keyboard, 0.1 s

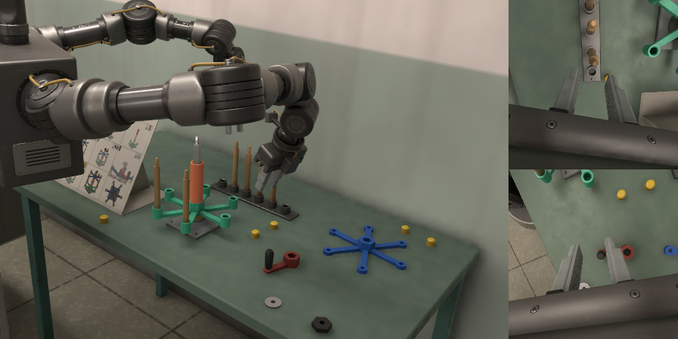R 60 539 1151, -27 92 30, 76 0 65, 30. L -29 554 1562, 12 98 -17, -81 0 -59, 32. Base. Camera 766, 2 40 92, 100 -6 0

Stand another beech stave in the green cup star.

L> d1 f12 s2
